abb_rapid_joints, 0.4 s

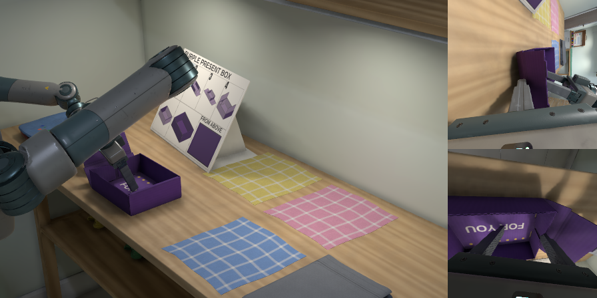R joints 114 12 -120 125 -118 58 -44, 547 37 833, 46 19 -87, 14 95 28, 97. L joints 81 55 -91 104 -47 52 22, 558 135 847, -10 -81 -58, -7 -57 82, 0. Torso joints 565. Base. Camera -563 -1524 1754, 64 65 -41, 71 -71 -3
T_ROB_R: MoveAbsJ [114.0,11.7,-120.1,124.5,-118.2,57.6,-44.1], vmax, fine, tool0;
T_ROB_R: g_MoveTo 96.7;
T_ROB_L: MoveAbsJ [81.4,55.4,-90.7,104.0,-47.0,52.4,21.5], vmax, fine, tool0;
T_ROB_L: g_MoveTo 0.0;
Set_torso [565.3];
Set_base [0.0,0.0,0.0];

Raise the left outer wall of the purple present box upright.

T_ROB_R: MoveAbsJ [109.5,19.6,-118.5,129.0,-130.6,55.0,-38.3], vmax, fine, tool0;
T_ROB_R: g_MoveTo 96.6;
T_ROB_L: MoveAbsJ [81.3,55.3,-90.6,103.7,-46.7,52.7,21.2], vmax, fine, tool0;
T_ROB_L: g_MoveTo 2.7;
